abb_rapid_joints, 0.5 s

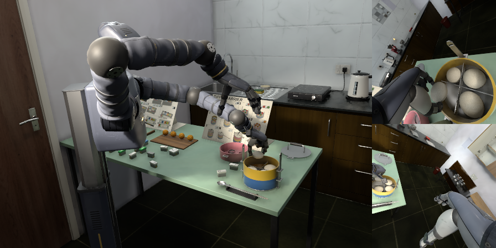R joints -6 130 26 121 105 -56 50, 463 -270 464, 0 0 -100, 100 0 0, 96, tips 15 -12 123, 21 106 124, 4 106 125, -13 107 122, -28 104 102. L joints 73 20 -90 80 36 -77 71, 640 88 131, -1 17 -99, -100 -9 0, 30, tips 14 -14 124, 15 -75 125, 6 -43 69, -10 -41 61, -22 -40 55. Torso joints 769. Base. Camera 246 -1203 764, 5 94 -33, 100 -7 -7
T_ROB_R: MoveAbsJ [-6.1,130.1,25.8,121.0,104.8,-55.8,50.1], vmax, fine, tool0;
T_ROB_R: g_MoveTo 96.0;
T_ROB_R: Set_thumb [15.0,-12.0,123.1];
T_ROB_R: Set_index [21.1,105.7,124.2];
T_ROB_R: Set_middle [4.0,106.3,125.3];
T_ROB_R: Set_ring [-12.5,106.7,121.6];
T_ROB_R: Set_little [-28.1,104.4,102.2];
T_ROB_L: MoveAbsJ [72.8,20.0,-90.0,80.1,36.3,-76.6,70.9], vmax, fine, tool0;
T_ROB_L: g_MoveTo 30.0;
T_ROB_L: Set_thumb [13.9,-14.4,124.1];
T_ROB_L: Set_index [15.2,-75.4,125.4];
T_ROB_L: Set_middle [6.4,-43.3,69.4];
T_ROB_L: Set_ring [-9.7,-40.8,61.3];
T_ROB_L: Set_little [-21.6,-40.2,55.3];
Set_torso [769.2];
Set_base [0.0,0.0,0.0];

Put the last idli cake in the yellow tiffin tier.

T_ROB_R: MoveAbsJ [-6.1,130.1,25.8,121.1,104.8,-55.9,50.1], vmax, fine, tool0;
T_ROB_L: MoveAbsJ [68.5,18.3,-91.1,75.4,32.6,-72.4,72.0], vmax, fine, tool0;
T_ROB_L: g_MoveTo 15.2;
T_ROB_L: Set_thumb [13.9,-18.3,124.0];
T_ROB_L: Set_index [14.9,-72.0,124.7];
T_ROB_L: Set_middle [6.4,-43.3,69.9];
T_ROB_L: Set_ring [-9.8,-41.0,62.1];
T_ROB_L: Set_little [-21.3,-40.3,55.2];
